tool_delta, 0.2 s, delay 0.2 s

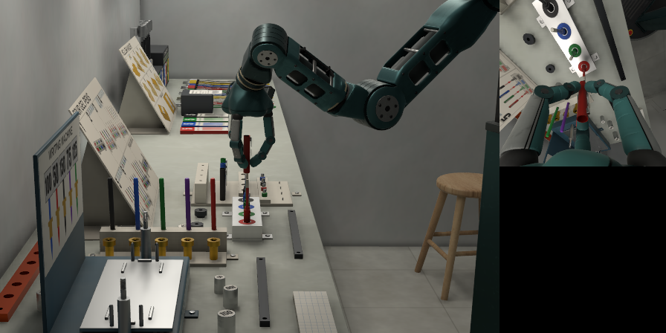R -2 402 1597, -1 100 0, 53 0 -85, 9, tips 0 -13 152, 11 6 152, -11 6 152. Base. Camera 564, 0 25 97, 100 -1 0

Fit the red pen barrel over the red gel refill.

R498504506499500500491t500504498i496497498m504497498 B500500500
